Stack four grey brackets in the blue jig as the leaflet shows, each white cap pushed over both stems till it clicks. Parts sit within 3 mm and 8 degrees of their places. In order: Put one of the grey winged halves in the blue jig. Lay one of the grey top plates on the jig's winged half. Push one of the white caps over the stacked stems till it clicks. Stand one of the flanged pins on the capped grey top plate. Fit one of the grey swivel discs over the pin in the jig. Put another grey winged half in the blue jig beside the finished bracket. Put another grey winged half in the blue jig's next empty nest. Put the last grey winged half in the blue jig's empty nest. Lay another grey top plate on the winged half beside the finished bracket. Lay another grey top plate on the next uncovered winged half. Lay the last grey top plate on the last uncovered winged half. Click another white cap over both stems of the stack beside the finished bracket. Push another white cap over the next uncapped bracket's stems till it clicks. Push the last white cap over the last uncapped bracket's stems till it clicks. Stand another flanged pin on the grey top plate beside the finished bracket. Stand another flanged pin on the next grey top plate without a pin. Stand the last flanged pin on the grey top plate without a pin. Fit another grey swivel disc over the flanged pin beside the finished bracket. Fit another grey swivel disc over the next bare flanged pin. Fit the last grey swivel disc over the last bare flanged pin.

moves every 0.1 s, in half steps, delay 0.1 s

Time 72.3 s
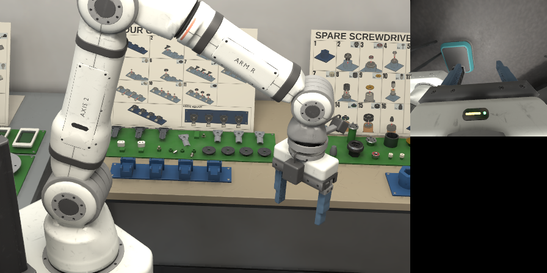C532 R549703500500600500573500432073e466603510

R433522586500490500460
R428524593500488500466
R428524595501488502500
R426524597501488502500
R426524597503488500500
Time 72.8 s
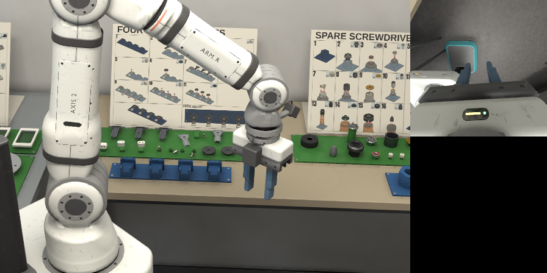C532 R529710527500600499580499441030e452601513

R426526597503488500500
R426526597501488502500
R426526597501488502500
R426524597503488500500
R426524597503488500500
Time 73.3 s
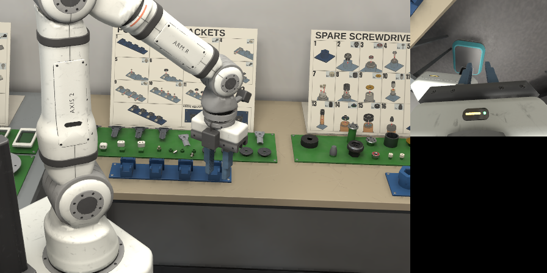C532 R511716550500600500586499449030e447601512

R427526598501488502500
R427526598501488502500
R427526598501488502500
R424524598501488502500
R426524599501488502500
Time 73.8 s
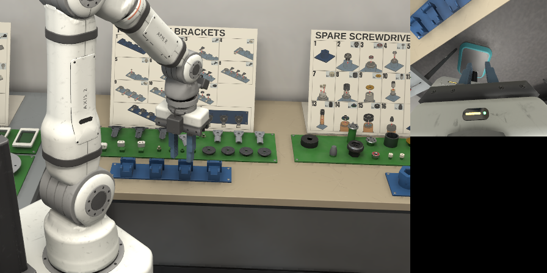C532 R491723576501600499591499459030e451602520

R426526599503486500500
R427526598503486500500
R426524599501488502500
R426524599501488502500
R426526599501488502500
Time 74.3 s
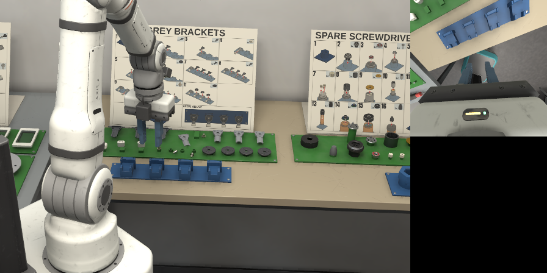C532 R472730602501600499595499470030e453605538

R426526599502488503500
R427526601501488502500
R427526601501488502500
R426526599501488502500
R426526599501488502500
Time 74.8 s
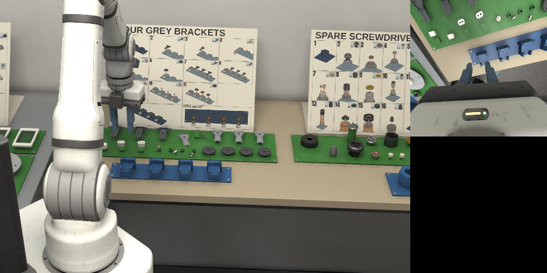C532 R450737630500600500598499481030e448613560

R427530598501486502500
R430536596503484500500
R437542585503486500500
R446544573501490502500
R459538555501492502500
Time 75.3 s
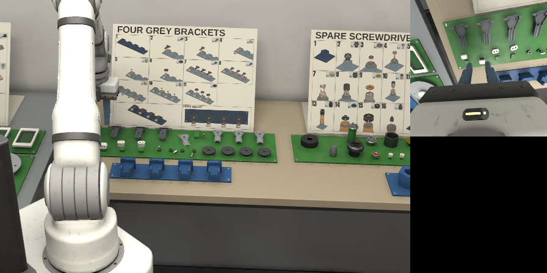C532 R435746650500600500600500492030e440627579

R473530539500494500500
R483520524500496500500
R491512515
R496506508503498500500
hold
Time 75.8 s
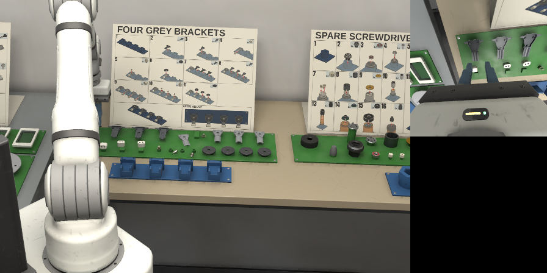C532 R430752657500600500600500495030e438633585

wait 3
R500500500
hold
hold
R496510501
R491522502498502501500
R490532503
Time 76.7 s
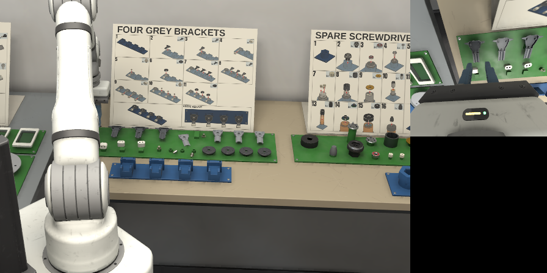C532 R429755657500600500600500495030e437634586

R494536502
R498528501
R500520500
hold
hold
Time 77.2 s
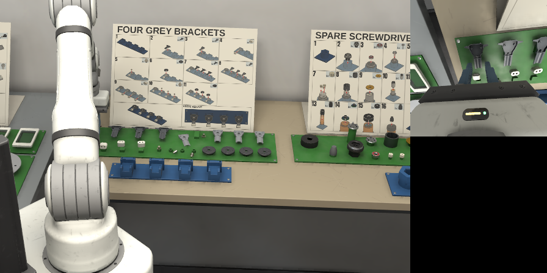C532 R429760657500600500600500495030e437638589

R500500500500500500483
hold
hold
hold
hold
hold
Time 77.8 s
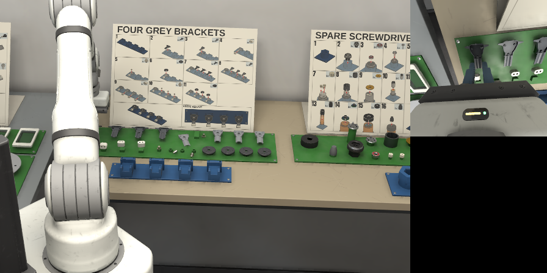C532 R429761657500600500600500495016e437638589

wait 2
R499488498
R500476497
R506462488
R516456475
R532456447
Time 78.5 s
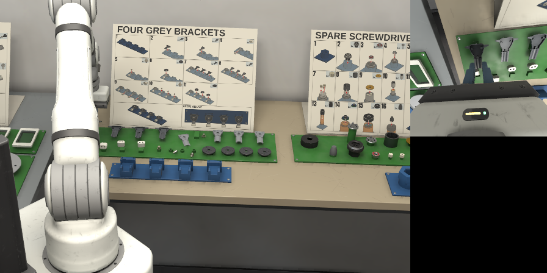C532 R431752654500600500600500495016e438633585

R546464423
R557478404
R561490396500498500500
R563498392
R563500392
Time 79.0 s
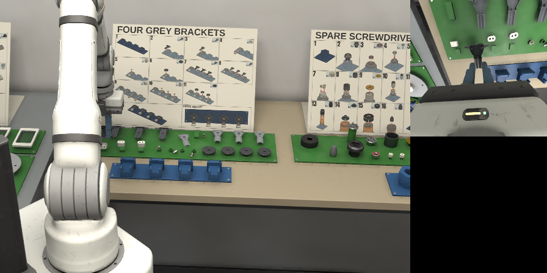C532 R444748630499600501600501496016e445619569

R559508400
R553514412
R541516432
R527514451
R516510472
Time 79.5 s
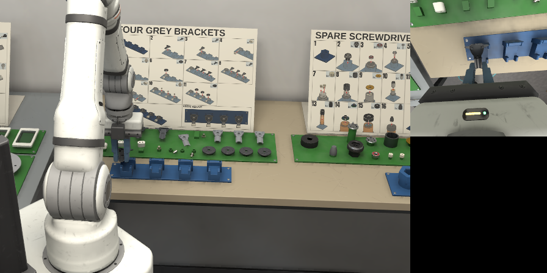C532 R457751609499600501600501496016e451613560

R509506485
R504504492
R502502496
R502500499
hold
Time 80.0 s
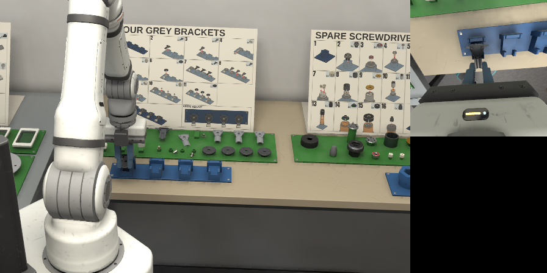C532 R458752607500600500600500496016e452613559

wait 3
R500508500
R500516500
R500518503
R498518501
R500516500
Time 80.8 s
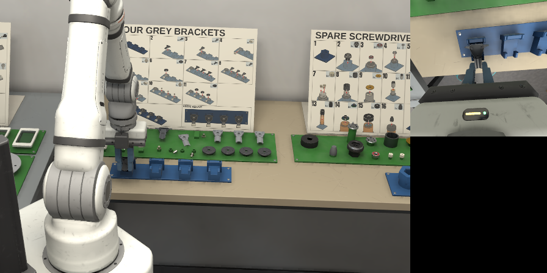C532 R458755607500600500600500496016e452615563

R500514500
hold
hold
hold
R500500500500500500510
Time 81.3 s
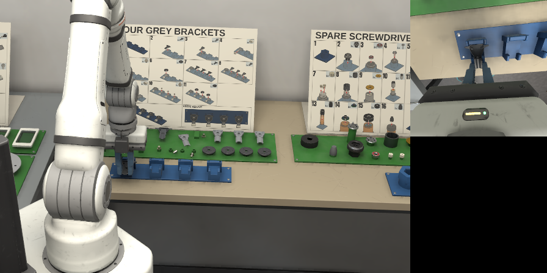C532 R458758607500600500600500496016e453616564

R500500500500500500509
hold
hold
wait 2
R500490500
R503478500500500500515
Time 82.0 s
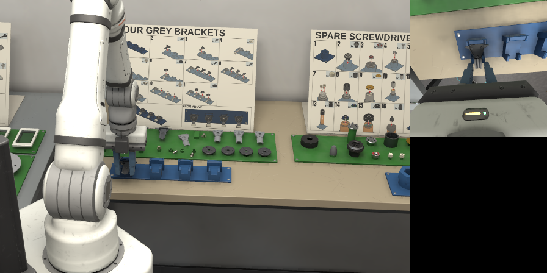C532 R458757607500600500600500496025e452616564

R508468507
R519466518
R539474536
R561484554
R576494570
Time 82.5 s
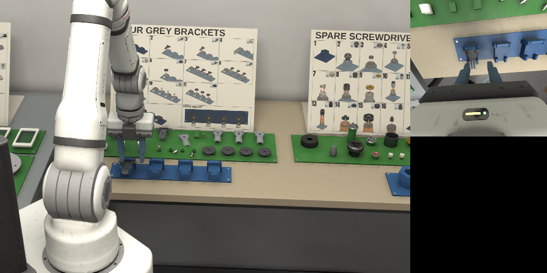C532 R468750616499600500600501496040e456615562

R586498580
R591500583
R593500582
R591500583
R593500585
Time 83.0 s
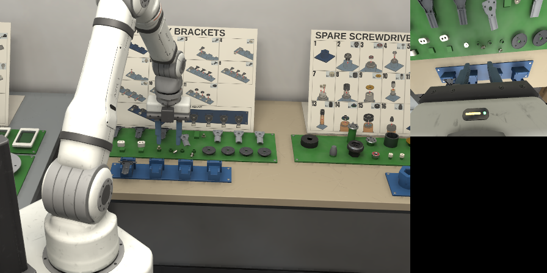C532 R490750636499600500600501496040e468625573

R593500585
R590502582
R581508576502502499500
R570512567
R555514551
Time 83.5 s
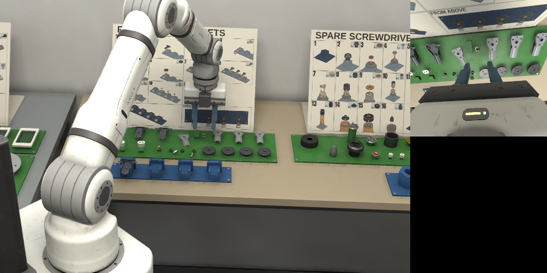C532 R512752657499600500600501495040e480642585

R541512536
R523508523
R513504513
R505502506
R502502503
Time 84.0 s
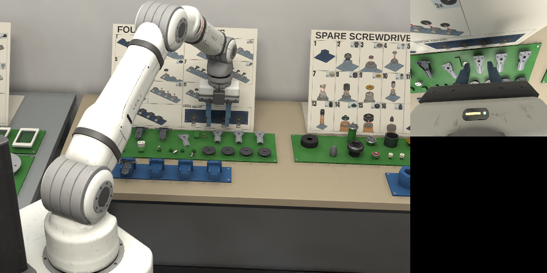C532 R519754662500600500600500495040e483649589

hold
hold
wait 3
R500508500
R500516503
R500526503
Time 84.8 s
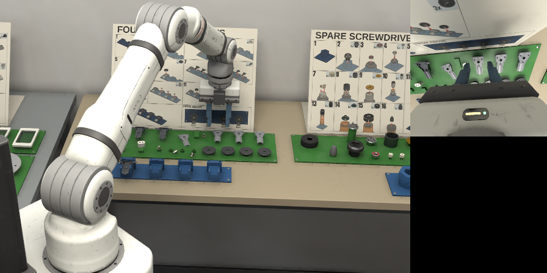C532 R519755663500600501600500495040e484650590

R500530503
R500524500500498500500
R500516500
R500506500
hold
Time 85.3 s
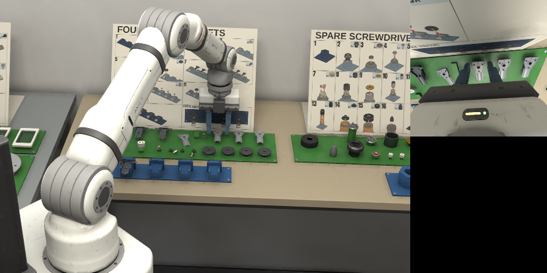C532 R519761663500600500600500496040e484653591

R500500500502500499480
hold
hold
hold
hold
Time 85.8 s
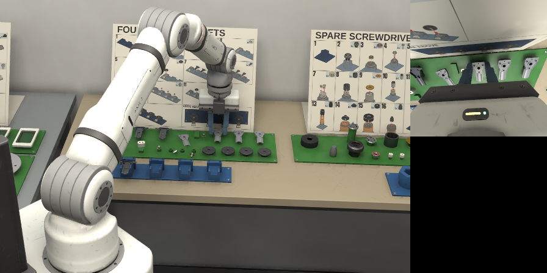C532 R519761663500600501600500496028e484653591

hold
R500498500500500500492
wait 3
R500490500
R499480498
R492464493
R480456485
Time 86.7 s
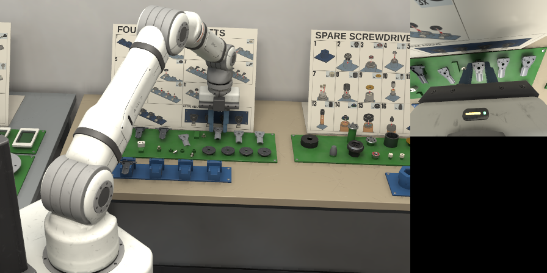C532 R519757663500600501600500496028e483650590

R460454468
R440460453
R422472440
R411484433498500501500
R407494428
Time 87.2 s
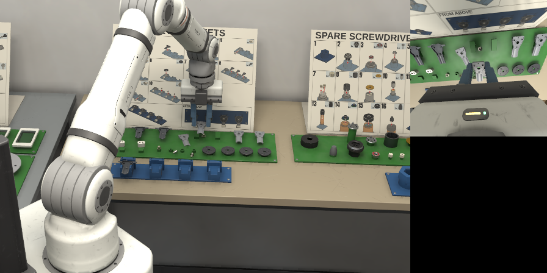C532 R502748650500600501600500496028e473633580

R406498426
R406500426498498501500
R405500428
R407502428
R410504431
